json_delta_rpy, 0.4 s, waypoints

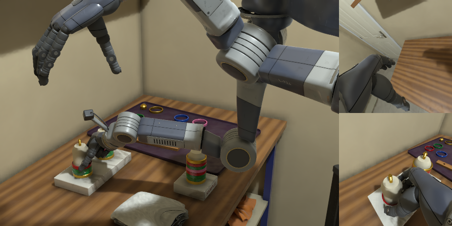R 489 -510 77, 60 -12 -79, -20 -98 -1, 44, tips 16 7 125, 15 87 126, 6 44 68, -10 40 60, -22 39 55. L 513 -39 507, 0 0 -100, -100 0 0, 96, tips 15 12 123, 21 -106 124, 4 -106 125, -13 -107 122, -28 -104 102. Base. Camera 571 643 721, -27 -88 -40, -95 30 -1

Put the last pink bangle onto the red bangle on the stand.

{"right": {"position": {"x": -44.8, "y": 4.9, "z": 44.2}, "rotation": {"roll": 0.0, "pitch": 0.0, "yaw": -1.9}, "grip": 0.46, "thumb": {"thumb_x": -1.0, "thumb_y": 0.0, "thumb_z": 0.0}, "index": {"index_x": 0.0, "index_y": -0.3, "index_z": 0.0}, "middle": {"middle_x": 0.0, "middle_y": 0.0, "middle_z": 5.0}, "ring": {"ring_x": 0.0, "ring_y": -0.4, "ring_z": 5.3}, "little": {"little_x": 1.0, "little_y": -1.0, "little_z": 3.0}}, "left": {"position": {"x": 0.1, "y": 0.0, "z": 0.0}}, "base": {"forward": 0.0, "left": -0.1, "turn_left": 0.0}}
